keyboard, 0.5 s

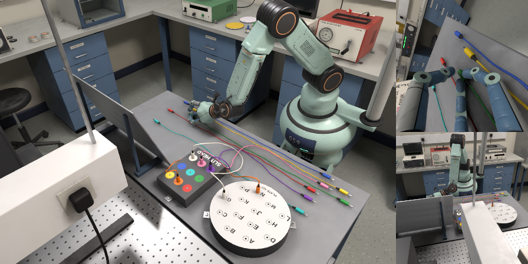R -55 752 1052, -62 51 60, 37 86 -35, 15, tips 0 -23 147, 11 3 145, -11 3 144. Base. Camera 766, -3 63 78, 100 4 0

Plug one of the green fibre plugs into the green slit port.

> x15 index -1 -1 -1 middle 1 -4 -1
